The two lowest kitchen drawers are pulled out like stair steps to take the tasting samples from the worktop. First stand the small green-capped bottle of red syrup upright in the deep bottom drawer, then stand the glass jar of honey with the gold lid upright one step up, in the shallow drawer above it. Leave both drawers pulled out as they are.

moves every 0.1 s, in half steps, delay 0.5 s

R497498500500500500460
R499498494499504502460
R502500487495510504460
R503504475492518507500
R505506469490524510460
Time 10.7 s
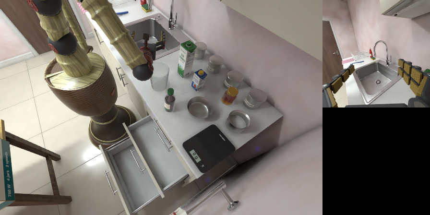C558 R482614428502508600600509498132e422530394

R507506463487526511460
R508508461486528512460
R511508461486530512466
R510510463486530512500
R510508463486528512500
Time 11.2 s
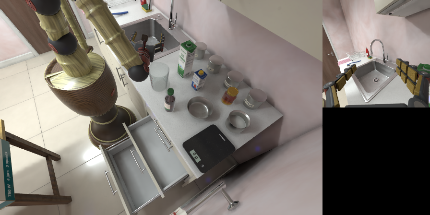C558 R484615424514513598598514485115e417528393

R508508461485528514500
R510508460485530514500
R508508461486530512500
R508510461486530512500
R510510463486530512500
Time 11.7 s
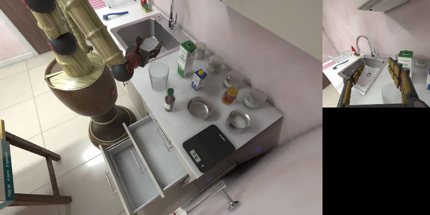C558 R486618413537527589588521457072e407522395

R510508463486530512500
R508508461485528514500
R508508461485528514500
R508510461486530512500
R508510461486530512500
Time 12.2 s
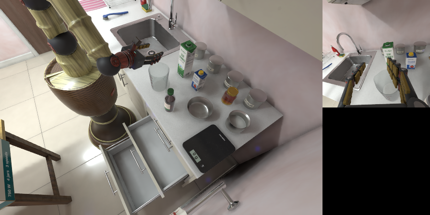C558 R489622402555543572569524432072e397518401

R507508460485530514500
R507508460485530514500
R508508461486530512500
R508510461486530512500
R507510460486530512500
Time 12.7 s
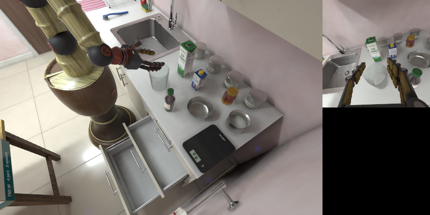C558 R492625391566558549545522413072e389515408

R507508460485528514500
R507508460485528514500
R507508460486530512500
R506510462486530512500
R504508468489524512500
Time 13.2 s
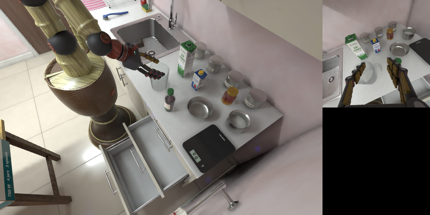C558 R495628380568570522516514402072e385513413

R503506475491518509500
R502502484495512504500
R499498494497506500500
hold
hold
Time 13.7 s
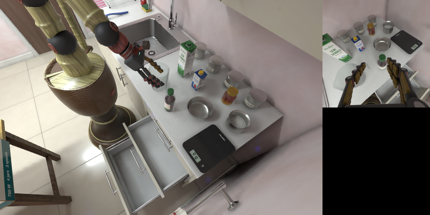C558 R497631370561579496490503401072e385512415

hold
hold
hold
R496496499
hold
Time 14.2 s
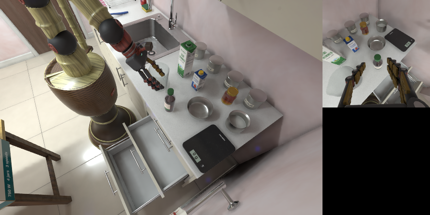C558 R497631368559580490484500401072e386511415

hold
R497496500
hold
R501500498500500500482
R511514495
R521530491
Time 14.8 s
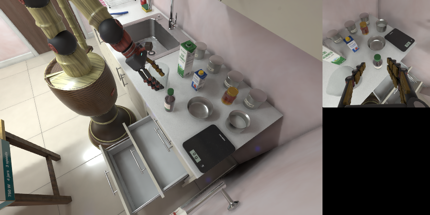C558 R497631367559580491484500401072e386511415

R534544488
R538552488500500500500
R533546492500500500477
R525536496
R518526499
R516520499
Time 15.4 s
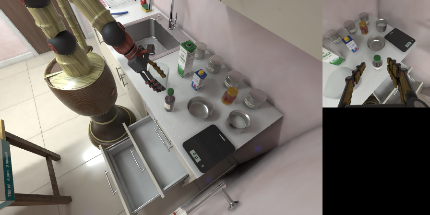C558 R501636366559580491484500401070e393514411

R508510499
hold
hold
R497496500498500499478
hold
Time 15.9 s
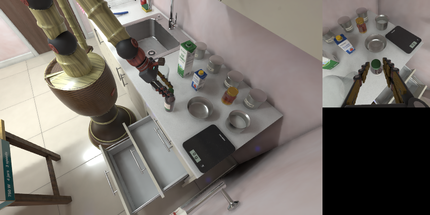C558 R509647364559580491484500401044e404519406

R497498500500500500500
hold
hold
hold
hold
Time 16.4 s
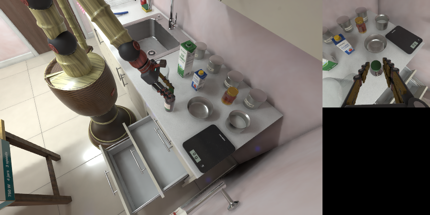C558 R510648364559580490484500401044e404520406

hold
R497494500500500500491
R497476500
R499458502
R499448502
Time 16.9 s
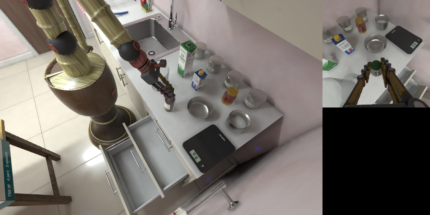C558 R510648364559580491484500401030e404520406

R497450500
R497468498
hold
R497496500
R499494502
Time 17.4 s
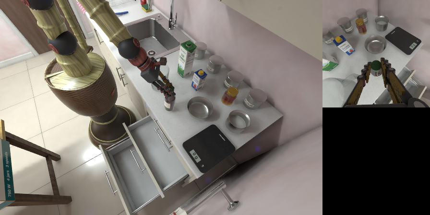C558 R510643364559580490484500401029e401516407

hold
hold
hold
hold
R497494500
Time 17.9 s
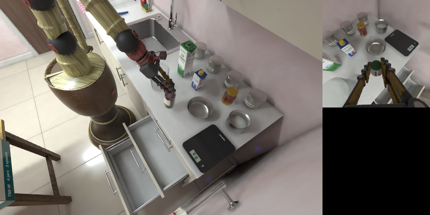C558 R510639364559580490484500401029e400515408

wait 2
R494496498
R481496481500506500500
R465496460500512500500
R447494437500516500500
R433496422500520500500
R427498414500522500500
R426502411500524500500
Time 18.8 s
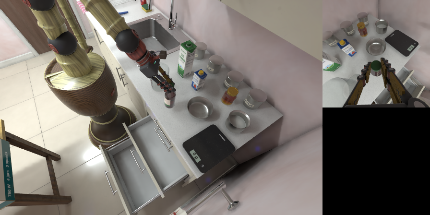C558 R509638364559580490484500401029e399515408

R426508411499526502500
R428518412497526500500
R430530416497524500500
R432540420499522502500
R435552426499520502500
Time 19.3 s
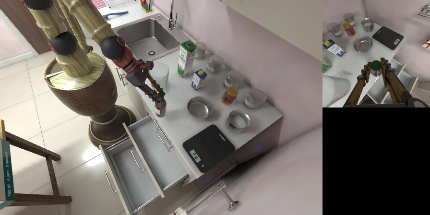C558 R494638345557580481468501405029e393514406

R439562431499518502500
R442572438497516500500
R445578443497514500500
R449582448500514500500
R452582447500514500500
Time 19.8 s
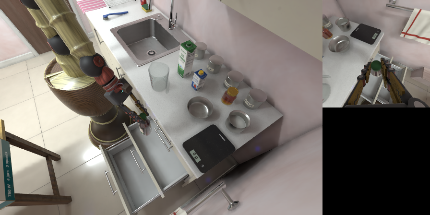C558 R475646322551580470448501414029e392518398

R453584449497514500500
R455586450497514500500
R456588455499514502500
R459590458499514502500
R464594461497514500500
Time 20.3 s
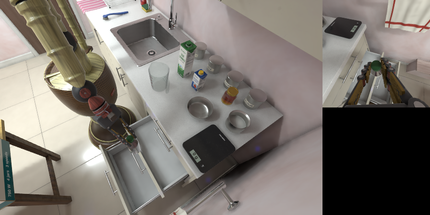C558 R461668305547580463437501422029e393535387

R468598466498512499500
R472600474498510499500
R477602481e510588460
R482604487
R487608491e517584450
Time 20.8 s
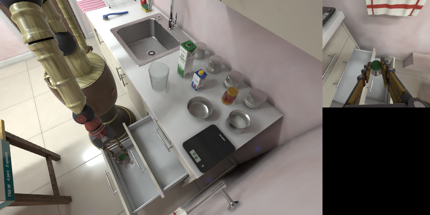C558 R449693292542581458428500430029e393558379

R492608497
R494608501e522584449
R496608505
R498610506499500502500
R498610506
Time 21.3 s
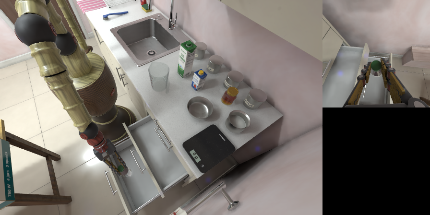C558 R443722285540580455425501434029e394582368

R498608506
R498608506
R499608504
R501608506
R500610507
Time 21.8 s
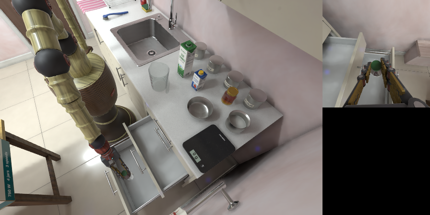C558 R443752284539580455425500434029e398607358

R500608507
R498608506
R498606506
R500604507
R501596506
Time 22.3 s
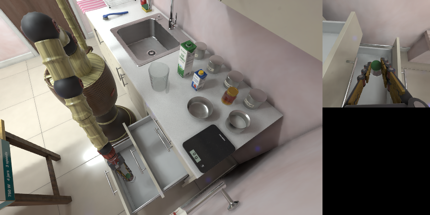C558 R443783284540580455425500434029e400635354

R501586506
R498566506
R498546506
R500534503
R500526503
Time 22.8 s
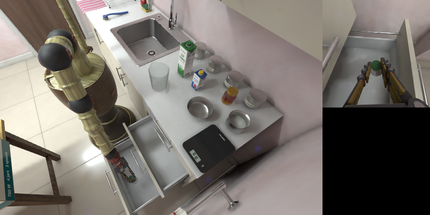C558 R443813284539580455425500434029e400664354

R499514504
hold
hold
hold
R499500504500500500532
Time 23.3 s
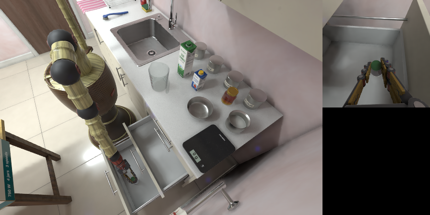C558 R443829284539580455425500434029e399679356

hold
hold
hold
hold
hold
R499494502
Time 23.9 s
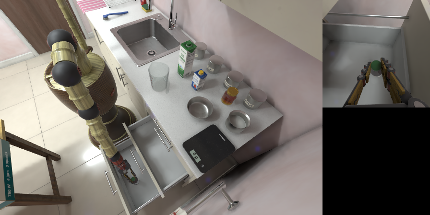C558 R443829284539580455425500434030e399679356

hold
hold
hold
hold
hold
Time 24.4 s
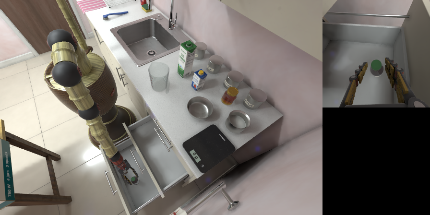C558 R443830284539580455425500434061e399680356

R502496501
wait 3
R498470503
R496442505
R499416502
R498406503
R499394502
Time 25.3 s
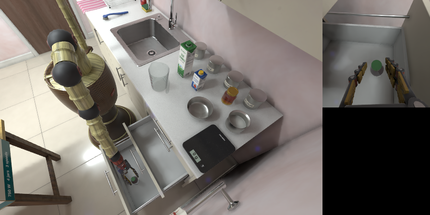C558 R443830284539580455425500434061e399680356

R499392502
R501388498
R502386497
R503384500
R504384501
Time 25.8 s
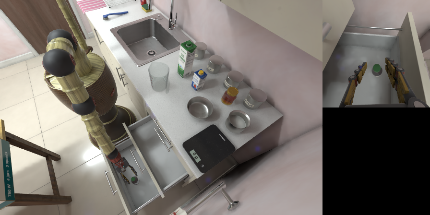C558 R442809285539580454425500434061e400658355

R509384504
R512384507503500500534
R516386512503498500500
R521386515500496500500
R526388519498492499500
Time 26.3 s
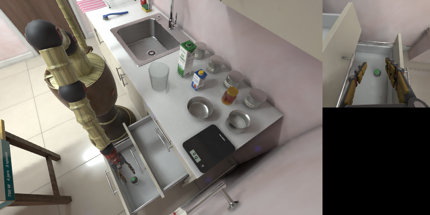C558 R442779285539580454425499434061e400628356

R529388521500490497500
R533392526501490498500
R536392529501490498500
R539392531500490497500
R538394533500490497500
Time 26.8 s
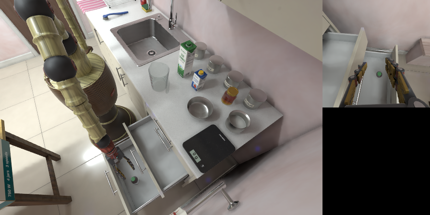C558 R447749288540580455426499432065e400601363

R538396533501490498500
R539394531501490498500
R539394531500490497500
R538394533498490499500
R540394534500490500500
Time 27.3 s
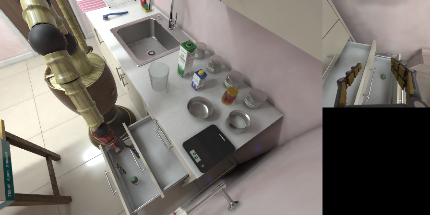C558 R457721296545579458432500426095e400577372

R540394534501490498500
R541398535500488497500
R544400537500488497500
R552404541501488498500
R559412545501490498500
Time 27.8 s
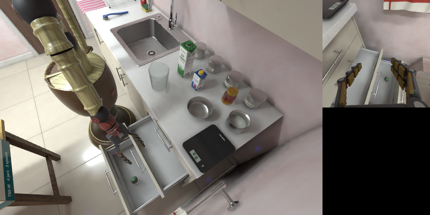C558 R468693304549578461438499421095e400555381

R568424552501488498500
R576432558500484497500
R581446562500482500500
R584458564500482500500
R589472565501482498500
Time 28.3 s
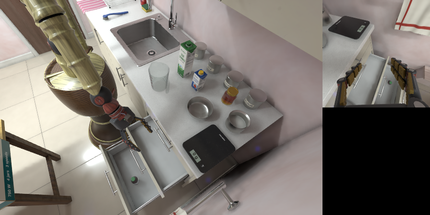C558 R481668313554577465446500416095e401535389

R590482566501484498500
R590490566501484498500
R590492566501484498500
R590492566501484498500
R590494566501484498500
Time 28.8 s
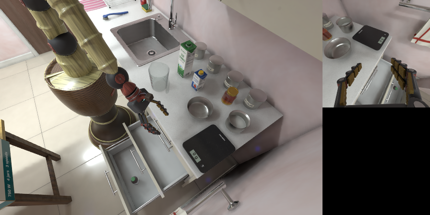C558 R504656329558577473459499409095e408527393

R590494566501484498500
R590494566500484497500
R592492564500484497500
R592492564501484498500
R590492563501484498500
